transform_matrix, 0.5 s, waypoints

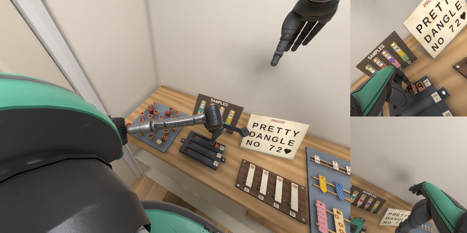R 553 52 1225, 0 0 -100, 100 0 0, 96, tips 15 -12 123, 21 106 124, 4 106 125, -13 107 122, -28 104 102. L 451 123 857, -16 -3 -99, -98 -11 16, 9, tips 15 -31 124, 16 -65 125, 6 -45 63, -10 -42 56, -22 -41 51. Base. Head 37 46. Camera 83 49 1390, 52 42 -74, 60 -80 -3
right matrix: -0.002 1.000 -0.001 0.553 1.000 0.002 0.001 0.052 0.001 -0.001 -1.000 1.225; gripper: 0.096; thumb: 0.015 -0.012 0.123; index: 0.021 0.106 0.124; middle: 0.004 0.106 0.125; ring: -0.013 0.107 0.122; little: -0.028 0.104 0.102
left matrix: 0.110 -0.981 -0.161 0.451 -0.994 -0.107 -0.026 0.123 0.008 0.163 -0.987 0.857; gripper: 0.009; thumb: 0.015 -0.031 0.124; index: 0.016 -0.065 0.125; middle: 0.006 -0.045 0.063; ring: -0.010 -0.042 0.056; little: -0.022 -0.041 0.051
base: 0.000 0.000 0.000
head: 0.649 0.801

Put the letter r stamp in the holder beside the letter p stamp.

right matrix: 0.000 1.000 0.000 0.553 1.000 0.000 0.000 0.052 0.000 0.000 -1.000 1.225
left matrix: 0.110 -0.981 -0.161 0.449 -0.994 -0.107 -0.026 0.119 0.008 0.163 -0.987 0.850; gripper: 0.000; thumb: 0.017 -0.043 0.120; index: 0.017 -0.051 0.121; middle: 0.006 -0.045 0.062; ring: -0.010 -0.041 0.057; little: -0.021 -0.041 0.051
head: 0.647 0.796
